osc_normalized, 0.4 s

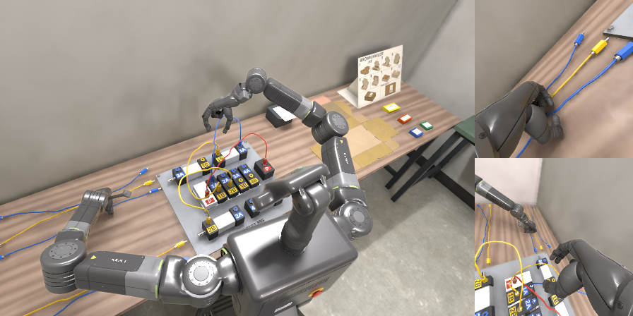R 510 7 1151, -25 18 -95, 59 81 0, 45, tips 15 17 124, 24 77 126, 7 77 125, -10 40 66, -22 39 60. L 539 445 799, -5 0 -100, -100 3 5, 10, tips 17 -29 106, 18 -63 108, 6 -43 74, -10 -40 66, -22 -39 59. Base. Camera -171 291 1863, 56 -32 -76, -39 -92 10

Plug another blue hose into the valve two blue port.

[0.000, 0.000, 0.000, 0.000, 0.000, 0.000, 0.06, 0.000, 0.000, 0.000, 0.000, 0.000, 0.000, 0.000, 0.000, 0.000, 0.000, 0.000, 0.000, 0.000, 0.000, 0.000, 0.002, -0.002, -0.012, 0.000, 0.000, 0.000, 0.81, -0.002, -0.011, -0.001, 0.001, -0.011, 0.003, 0.007, 0.001, 0.006, 0.000, 0.000, 0.000, -0.001, 0.000, 0.008, 0.000, 0.000, 0.000]
